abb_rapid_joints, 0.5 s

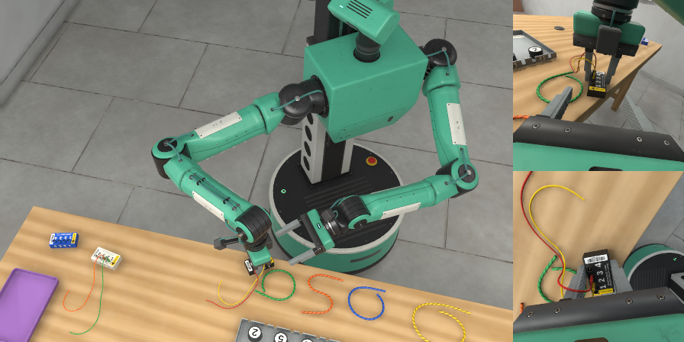R joints 60 86 -49 109 91 -102 -68, 459 -528 22, -1 -1 -100, -100 -2 1, 39. L joints 70 -15 -78 79 -110 30 -2, 457 -434 45, -1 -95 -31, -100 1 1, 85. Torso joints 408. Camera 1147 -746 1402, -57 19 -80, 36 93 -3
T_ROB_R: MoveAbsJ [60.3,85.5,-48.6,109.4,91.4,-102.4,-67.9], vmax, fine, tool0;
T_ROB_R: g_MoveTo 39.3;
T_ROB_L: MoveAbsJ [70.3,-14.7,-78.2,78.6,-109.5,29.7,-2.5], vmax, fine, tool0;
T_ROB_L: g_MoveTo 85.2;
Set_torso [408.2];

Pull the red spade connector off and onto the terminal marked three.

T_ROB_R: MoveAbsJ [60.3,85.6,-48.7,109.3,91.6,-102.2,-68.0], vmax, fine, tool0;
T_ROB_R: g_MoveTo 0.5;
T_ROB_L: MoveAbsJ [72.2,-7.4,-75.5,89.1,-110.8,33.7,2.8], vmax, fine, tool0;
T_ROB_L: g_MoveTo 100.2;
